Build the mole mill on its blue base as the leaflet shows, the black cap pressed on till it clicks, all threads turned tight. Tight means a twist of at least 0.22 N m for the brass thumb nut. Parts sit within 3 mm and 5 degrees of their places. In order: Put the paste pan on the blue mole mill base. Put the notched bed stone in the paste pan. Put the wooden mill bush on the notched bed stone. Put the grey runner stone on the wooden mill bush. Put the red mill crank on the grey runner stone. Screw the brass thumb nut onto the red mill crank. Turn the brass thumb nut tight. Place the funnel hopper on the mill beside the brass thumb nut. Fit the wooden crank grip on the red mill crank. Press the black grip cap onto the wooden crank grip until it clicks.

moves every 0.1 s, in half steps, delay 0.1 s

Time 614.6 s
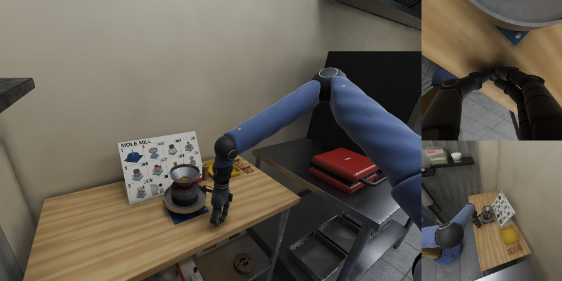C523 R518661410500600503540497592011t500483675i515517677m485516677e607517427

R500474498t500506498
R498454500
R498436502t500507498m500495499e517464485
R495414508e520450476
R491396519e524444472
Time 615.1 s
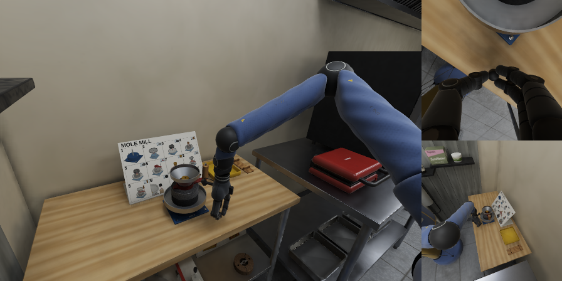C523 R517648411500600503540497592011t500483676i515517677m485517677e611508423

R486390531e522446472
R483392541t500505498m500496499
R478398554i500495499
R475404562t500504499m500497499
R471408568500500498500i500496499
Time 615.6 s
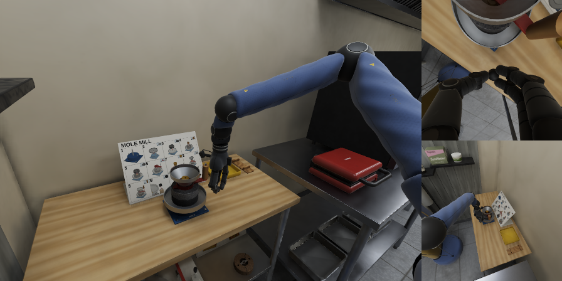C523 R513620424500600503539498592011t500483676i515518678m485517678e615495416

R473412568t500503499e476466474
R473414566i500497499m500498499e472466474
R475420562t500502499m500499499e470472476
R478442552i500498499
R483466541m500499500
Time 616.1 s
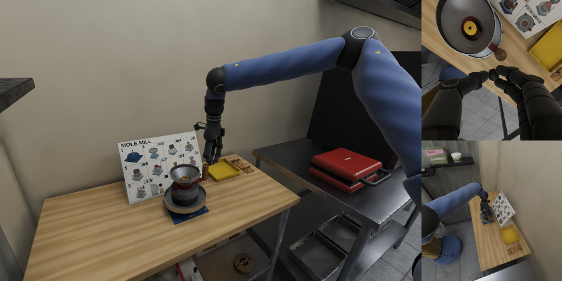C523 R506600441501600502539498592012t500482676i515517678m485517677e610487410

R490498525
R495524510t500504499i500496499m500498500
R498530500t500504498m500497499
R500520498m500496499
R500510496m500497499
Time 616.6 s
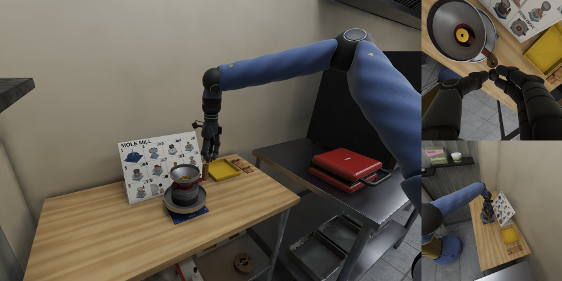C523 R505604446501600502539497592012t500483676i515518678m485517678e607489411

R500504496
Rt500504499
Rt500505499i500495499m500497499
hold
hold
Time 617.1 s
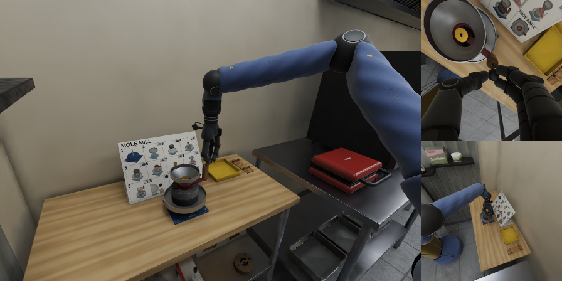C523 R505605445501600503539497592012t500483676i515517678m485517678e607490411

Rt500504498i500496498
Rt500503499i500497499m500498500
Rt500502499i500498499m500499500
hold
R498498496t500501499
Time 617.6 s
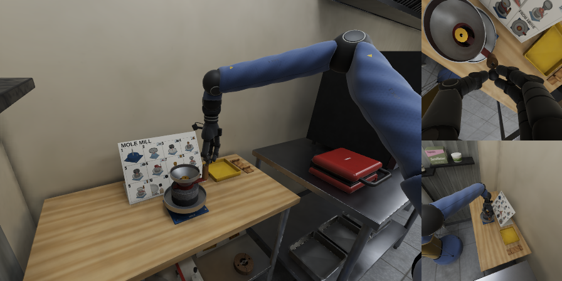C523 R505605445501600503539497592012t500483676i515518678m485517678e607490411

R490500499
R480502501
R478506504498500500500t500503499i500497499
R480510501t500504499i500496499m500498499
R490514501t500505499m500497499
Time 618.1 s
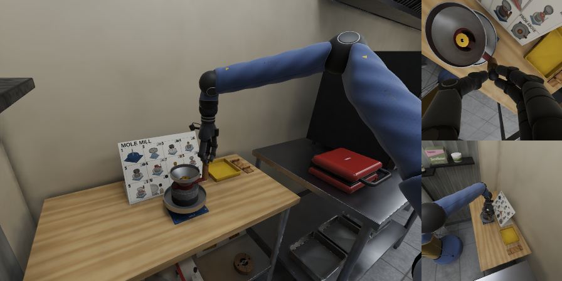C523 R501607446501600502539498592012t500482676i515517678m485517678e603492412

R496514498
Rt500504499m500498499
R500500496t500503499
Rt500502499i500497498m500499499
Ri500498499m500499500
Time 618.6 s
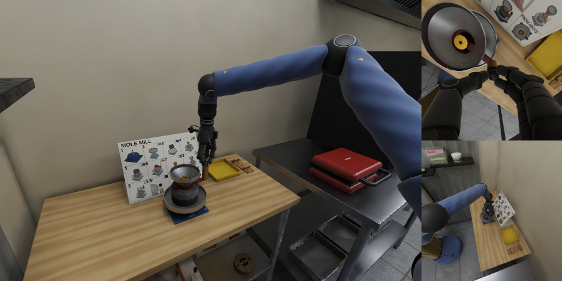C523 R500609447501600502539498592012t500483676i515517678m485517678e602493413

Rt500501499
R500506496t500503499i500497499
R500514496i500496499m500498499
R498518496t500504499m500497499
R500522496
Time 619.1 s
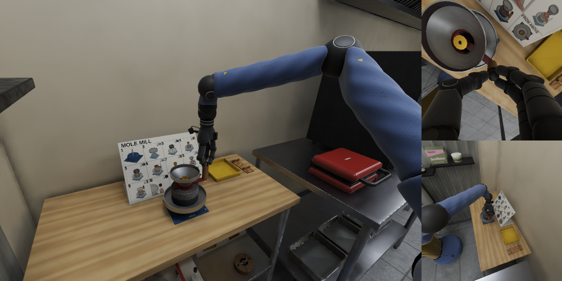C523 R500610447500600502539498592012t500483676i515517677m485517678e602494413

Rt500504499
Rt500505499i500495500m500496499
R500518498t500506498i500495499m500495498
R500518496498500500500
R500516496
R500508496t500506498i500494500m500494499
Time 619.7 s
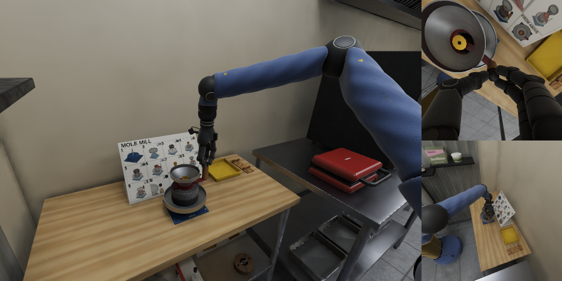C523 R500611447500600503539498592011t500483675i515517676m485517677e603494414

R500500496t500508497i500493499m500493498
R498494496
R498490496
R500486496t500507497m500494498
R500486496t500506498i500494498m500495498
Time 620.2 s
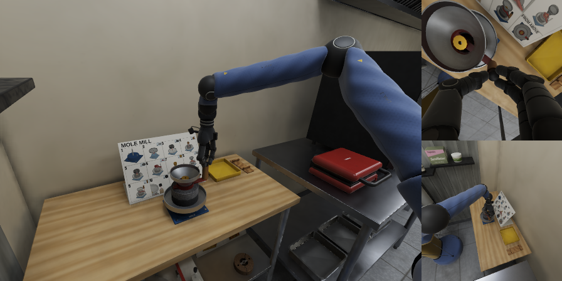C523 R500610447500600502539498592011t500483676i515517677m485517678e603494413

Ri500495498
Rt500505499m500496499
Rt500504499i500496499m500497499
Rt500503499
Rt500502499i500497499m500498499
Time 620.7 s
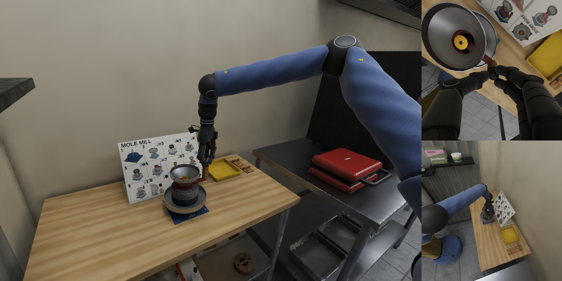C523 R500609447500600502539499592011t500483676i515517678m485516678e603493413

R498494496t500501500i500499500m500499500
R498492496t500499500i500501500m500501500
Rt500498500i500502500m500502500
R500494496t500496500i500504500m500504500
R500486498t500495500i500505500m500505500
R500474498502500500500t500487500i500512500m500512500
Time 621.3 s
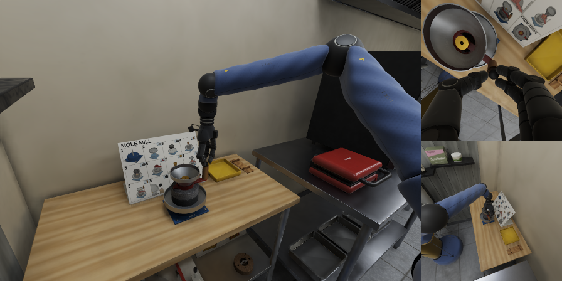C523 R500607447500600502539498592018t500480676i515520678m485520678e603492413

R500456496506500506500t500480500i500520500m500519500
R502444494515500513500t500477500i500523500m500523500
R506440494530500524500t500483500e581472490
R506444494543500533500i500509500e608476490
R505444492547500541500e614486491
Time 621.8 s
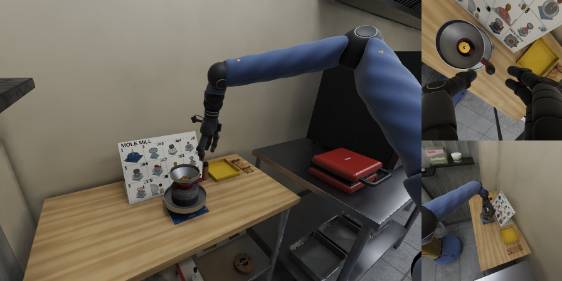C523 R501596447488598517540489591065t500455676i515543678m485543678e613487410

R503448492547500541500
R501454492541500535500
R499462492532500528500
R498472494519500519500
R498478496511500509500
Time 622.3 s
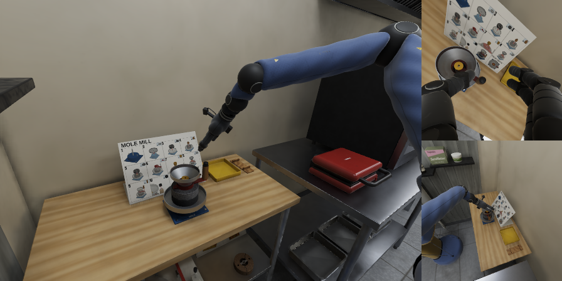C523 R501583446460577550547471583069t500453676i515545678m485545678e637484407

R500486498
R500492496
hold
hold
hold
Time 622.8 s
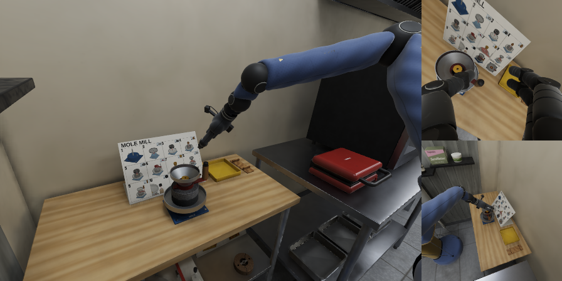C523 R501582446459576551547470583069t500453676i515545678m485545678e638484407

hold
hold
hold
hold
hold
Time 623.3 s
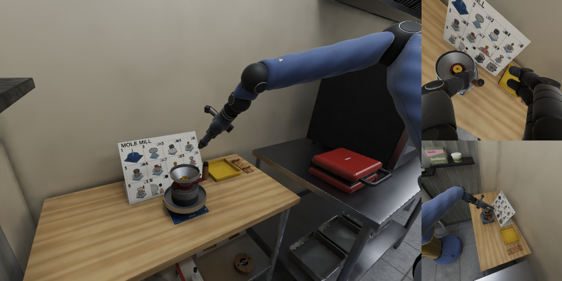C523 R501582446459576551547470583069t500453676i515545678m485545678e638484407

done
